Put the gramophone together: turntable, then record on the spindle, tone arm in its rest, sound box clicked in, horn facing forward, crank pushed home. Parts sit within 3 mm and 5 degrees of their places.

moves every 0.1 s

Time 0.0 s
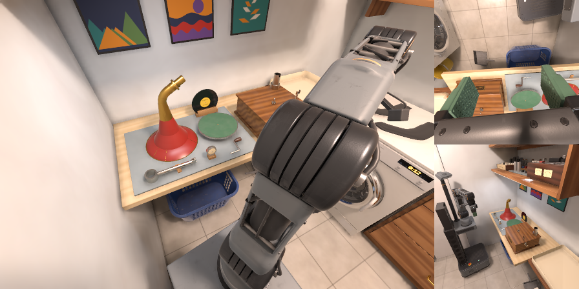C545 R585579349499600500415499447094e528536287

R500500500500500500481
R497502502499503502500
R493506506497507504500
R487512511493514509500
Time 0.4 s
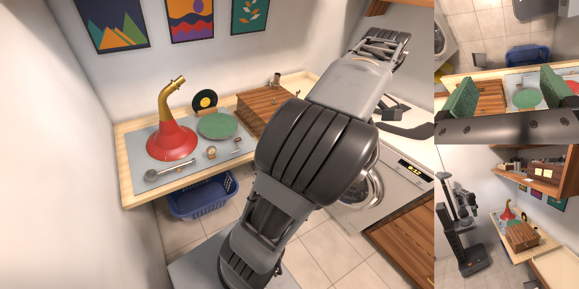C545 R583581351495600497411494454087e529536288

R481517514489521514500
R477520517487526517500
R474520520485529518500
R472520521484530518500
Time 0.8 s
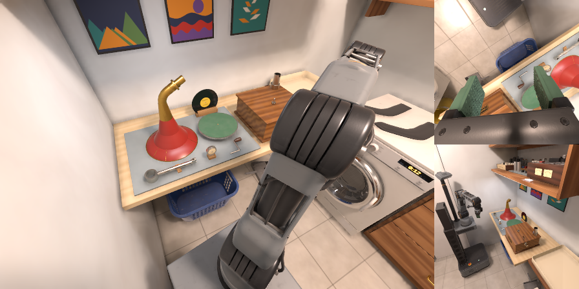C545 R574588357471595485405469489075e536539298

R473520522483530519500
R473520521482529519500
R474520522481529519500
R474519523480529519500
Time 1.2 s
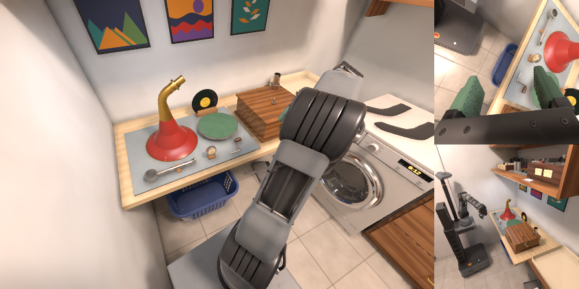C545 R562598367436575481427449544075e543544308

R475519523480528519500
R475519523479527520500
R476519524479527520500
R477518525478526520500
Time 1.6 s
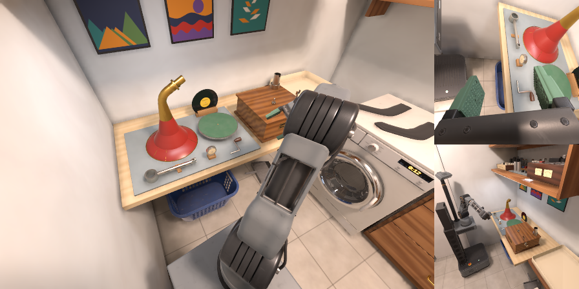C545 R551606377413549492466454582075e548549316

R477518525478526520500
R477517526477525520500
R479517526476525520500
R480517526476524520500
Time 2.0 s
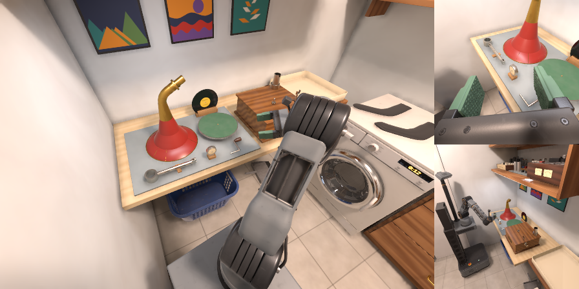C545 R542613388403522513509483598075e551554323

R480517526475523520500
R480516527475523520500
R481517527475523521500
R482517527474522521500
